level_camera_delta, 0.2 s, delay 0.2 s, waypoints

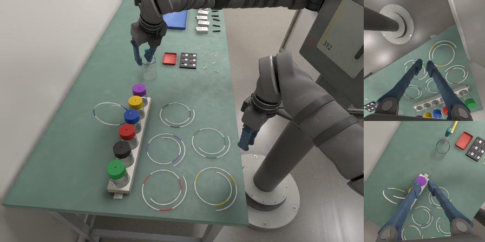R -118 443 648, -25 91 32, 79 0 61, 20. L 208 523 357, 0 100 0, -69 0 -72, 13. Camera 1490, 3 77 64, 100 -3 0

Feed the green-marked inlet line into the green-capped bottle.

R503481558481536490500 L497524518500539500500
